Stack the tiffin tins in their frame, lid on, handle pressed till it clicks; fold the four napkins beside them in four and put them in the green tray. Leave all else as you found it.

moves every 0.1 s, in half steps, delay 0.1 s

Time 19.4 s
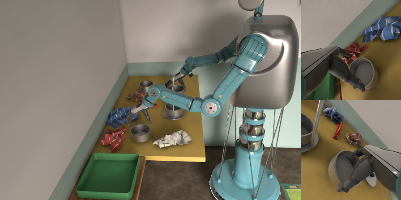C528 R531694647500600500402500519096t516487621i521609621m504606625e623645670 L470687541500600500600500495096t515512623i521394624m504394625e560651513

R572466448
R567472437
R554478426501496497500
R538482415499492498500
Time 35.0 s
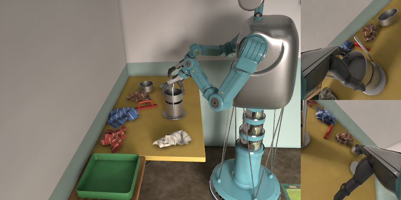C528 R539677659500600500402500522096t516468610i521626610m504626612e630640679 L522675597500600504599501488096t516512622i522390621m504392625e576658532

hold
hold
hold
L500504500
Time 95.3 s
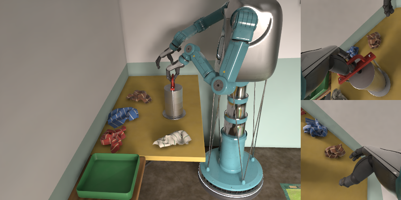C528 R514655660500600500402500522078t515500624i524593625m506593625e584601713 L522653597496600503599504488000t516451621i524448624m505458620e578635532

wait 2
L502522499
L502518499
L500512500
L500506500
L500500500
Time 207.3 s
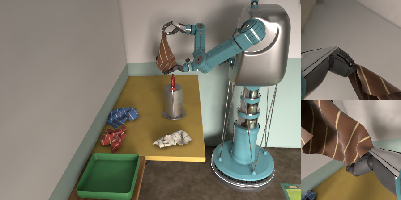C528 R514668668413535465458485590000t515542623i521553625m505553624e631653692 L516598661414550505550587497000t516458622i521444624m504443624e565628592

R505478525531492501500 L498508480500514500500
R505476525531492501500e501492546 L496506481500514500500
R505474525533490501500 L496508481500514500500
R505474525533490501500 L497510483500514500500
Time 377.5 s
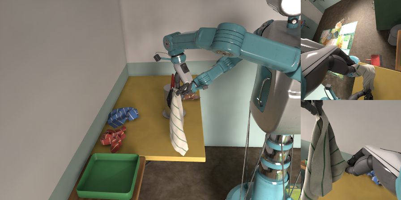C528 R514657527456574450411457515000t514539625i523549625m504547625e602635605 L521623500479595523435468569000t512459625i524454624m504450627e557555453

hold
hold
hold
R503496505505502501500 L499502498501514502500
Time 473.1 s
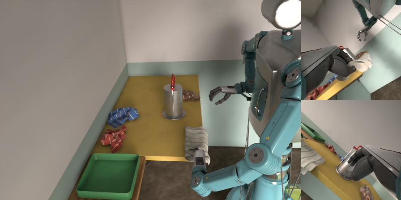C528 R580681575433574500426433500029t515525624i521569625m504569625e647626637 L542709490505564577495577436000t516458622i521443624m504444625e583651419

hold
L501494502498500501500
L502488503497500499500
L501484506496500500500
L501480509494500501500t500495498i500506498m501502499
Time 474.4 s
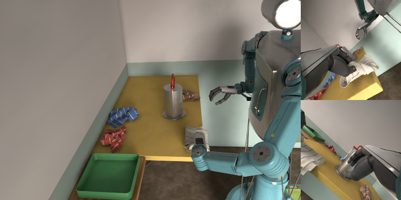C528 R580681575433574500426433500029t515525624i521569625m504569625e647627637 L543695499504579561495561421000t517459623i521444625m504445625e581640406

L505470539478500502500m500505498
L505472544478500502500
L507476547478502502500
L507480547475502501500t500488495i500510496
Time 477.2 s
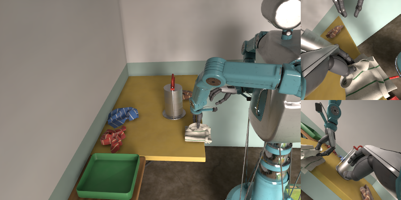C528 R580681575433574500426433500029t515525624i521569625m504569625e647627637 L549701543500599488500488401000t517459623i522445625m504446625e555594480

L501514509
L500508504
hold
hold
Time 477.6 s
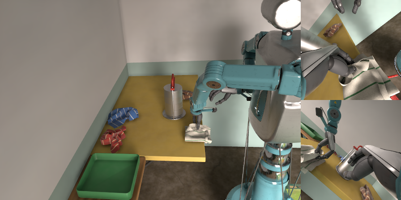C528 R580681575433574500426433500029t515525624i521569625m504569625e647627637 L550703545499599486500486401000t517460623i522445625m504446625e555598482

hold
hold
hold
hold
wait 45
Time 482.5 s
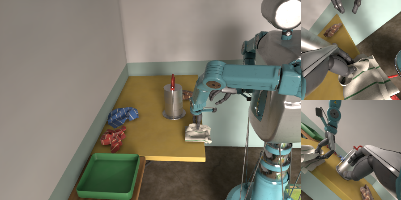C528 R580681575433574500426433500029t515525624i521569625m504569625e647627637 L550703545499599486500486401000t517460623i522445625m504446624e555597482

hold
hold
hold
hold
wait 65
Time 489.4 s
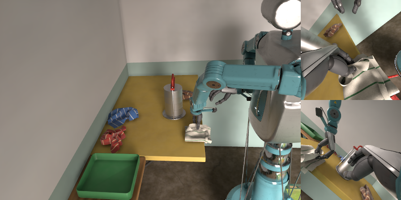C528 R580681575433574500426433500029t515525624i521569625m504569625e647627637 L550703545499599486500486401000t517460623i522445625m504446624e555597482

hold
hold
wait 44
L500502504493500500500
L501504509487502501500
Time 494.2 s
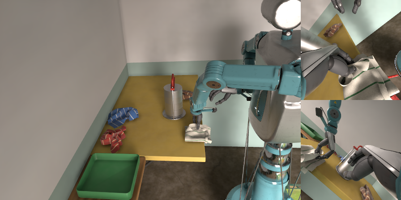C528 R580681575433574500426433500029t515525624i521569625m504569625e647627637 L550703545499599486500486401000t517460623i522445625m504446624e555597482

L502506511481502500500e510520517
L503508512478502499500e512530516
L501508513477502500500e515534521
L501508513478504502500e518534527
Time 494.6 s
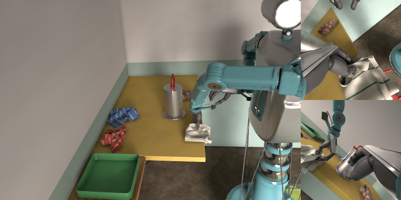C528 R580681575433574500426433500029t515525624i521569625m504569625e647626637 L550704546500597474499474403000t517460623i522445625m504446624e558601485

L500506512480502502500e518528522
L501504506485502502500e516522519
L502502503
hold
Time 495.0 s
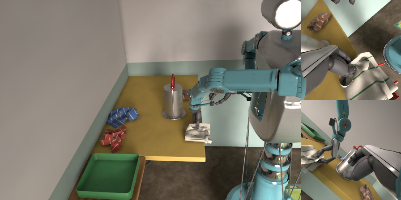C528 R580681575433574500426433500029t515525624i521569625m504569625e647627637 L550706548498592460497460408000t517460623i522445625m504446624e561608490

L500500500
hold
hold
hold
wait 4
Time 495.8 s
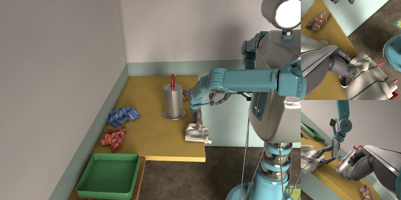C528 R580681575433574500426433500029t515525624i521569625m504569625e647627637 L550705548498591460497460409000t517460623i522445625m504446624e561608490

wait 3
L499500503504500500500
L500502504509502499500t500490497i499507498m500502499
L500502507512502497500t499499499i499500499m500497500e490510478
L501502509513502499500t499504501i499497500m500495501
L499500510512502500500t499510501i500492500m500491501e492512482
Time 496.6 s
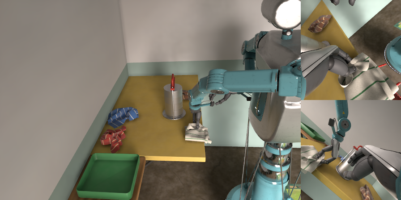C528 R580681575433574500426433500029t515525624i521569625m504569625e647627637 L550706549498594465496465407000t517460623i521445625m504445624e560609488

L501500513512502500500t499508502i500495501m500496501e495516484
L500502516511500498500t499508501i500494501m500495500e498518489
L501500518509502499500e501518495
L501500518507502500500i500498500e502518496
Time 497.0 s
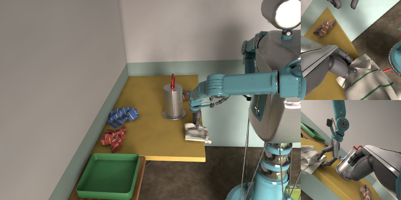C528 R580681575433574500426433500029t515525624i521569625m504569625e647627637 L550706553498596473495473404015t515468625i521438626m504438626e559612485

L502500520509502499500e503518498
L501502521511500498500m500499500e504518495
L500500516512500500500t500501500i500499500m500499500e500518488
L500490507519500500500m500499500e487510466
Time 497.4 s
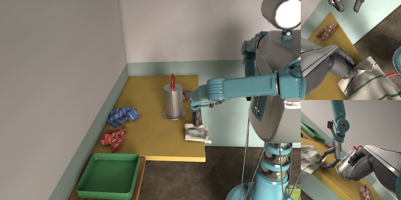C528 R580681575433574500426433500029t515525624i521569625m504569625e647627637 L551706557499598479494479402019t515470625i521436626m504436625e560616484

L503480501528498500500t500502500i500498500m500498500e477504446
L502472496525496499500m500499500e477500446
L511468498518498499500e491536438
L507466500515498498500e509580429
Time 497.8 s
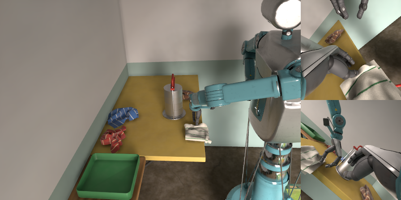C528 R580681575433574500426433500029t515525624i521569625m504569625e647627637 L551703558499600495495495400022t515472625i521434626m504434625e556617475

L499464494513494499500m500499500e524592430
L498454492516490500500e532582440
L500448493517490501500e536570451
L501456495514492501500e532552467
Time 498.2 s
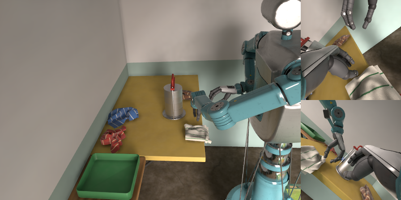C528 R580681575433574500426433500029t515525624i521569625m504569625e647627637 L552694558500600507499507400023t515472625i521434626m504434625e560634461

L502470496509494499500e522534482
L502486499e510518494
hold
hold
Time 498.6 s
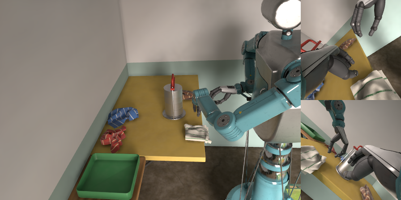C528 R580681575433574500426433500029t515525624i521569625m504569625e647627637 L552687557499599514504514401023t515472625i521434626m504433625e565642456

hold
L507498496505494501500t500502500i500498500m500499500e526530489
L514498489513488502500m500498500e553560480
L518498483519482500500t500504500i500496500m500496500e579576472
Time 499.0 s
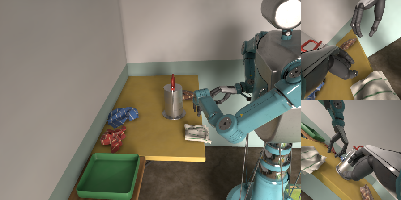C528 R580681576433574500426433500029t515525624i521569625m504569625e647627637 L553686557498599517506517402025t515473625i521433626m504433625e567644456

L520498479523480503500t500502500i500499500m500498500e592578471
L519500477522476506500t500505500i500496500m500496500e599570472
L521502476522476506500t500501500i500499500m500499500e600558476
L521500476522476506500t500505500i500494500m500495500e601548478
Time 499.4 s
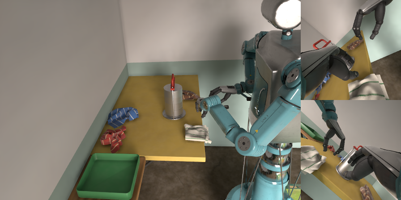C528 R580681575433574500426433500029t515525624i521569625m504569625e647627637 L557686553492595532521532408032t515477625i521430626m504429625e585660450

L521502476523476507500t501501500i500499500m500499500e602538479
L519502477521476508500t501506500i500494500m500494500e606532486
L519500477519476509500t500501500i500499500m500499500e614524496
L519500477521476511500t500507500i500494500m500494500e630516512
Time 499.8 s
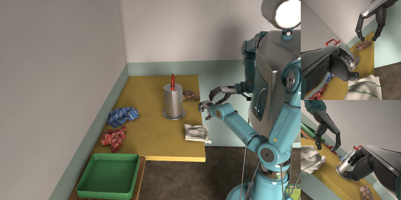C528 R580681575433574500426433500029t515525624i521569625m504569625e647627637 L561686548481588544534548419040t515480625i521426626m504425625e607669445

L520502474521476511500t500501500i500499500m500499500e636506522
R500500500 L518510471519476512500t500507500i500494500m500494500e624494517
L518516471517474513500t500501500i500499500m500499500e603486509
L517522469515474514500t500507500i500494500m500494500e584482501
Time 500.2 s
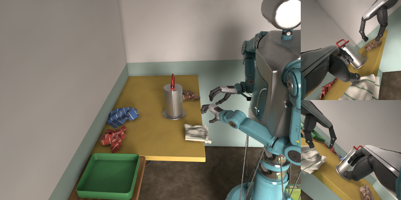C528 R580681575433574500426433500029t515525624i521569625m504569625e647627637 L564686543466578552543562435049t515485625i521421626m504421625e634670447

L517528469515474514500t500501500i500499500m500499500
L517534469515474514500t500507500i500493500m500494500
L515540470515474514500t500502500i500498500m500498500
L514544473515474514500t500506500i500494500m500494500e512496488
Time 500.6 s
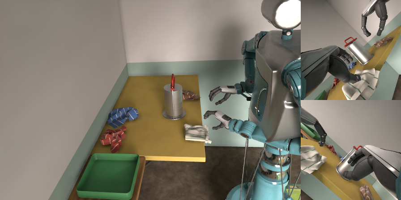C528 R580681575433574500426433500029t515525624i521569625m504569625e647627637 L567692536448568552547574451058t515490625i521417626m504417625e648667446

L512548477515476517500t500503500i500498500m500497500
L507554484513476518500t500505500i500495500m500495500
L503554494514478520500e459514517
L495554503512482516500t500503500m500497500e442516527
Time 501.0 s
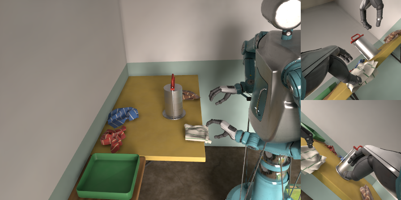C528 R580681575433574500426433500029t515525624i521569625m504569625e647627637 L568703532432555548545584468067t515494625i521412626m504412625e648667445

L486550508508488514500e436514538
L485540509506492510500e447510540
L489528509504494507500e461506532
L494514506
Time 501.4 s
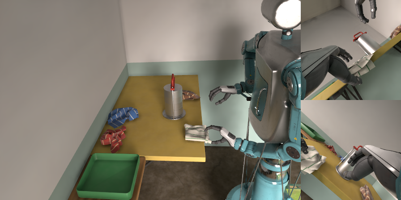C528 R580681575433574500426433500029t515525624i521569625m504569625e647626637 L566712533423544545538590478071t515496625i521411626m504410625e635670452

L498506501
L500500500500500500500
L500500500
hold
L498500501t500503500i500496500m500497500
L491500505501500502500
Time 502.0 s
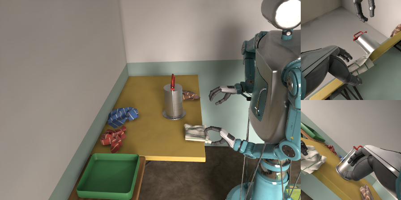C528 R580681575433574500426433500029t515525624i521569625m504569625e647627637 L565713533422543545538590478071t515496625i521411626m504410625e633670454

L481498511502500503500t500504500i500496500m500496500
L472498516502500503500t500503500i500497500m500497500e464502517
L466498518502500503500e455500518
L467498515e461500516
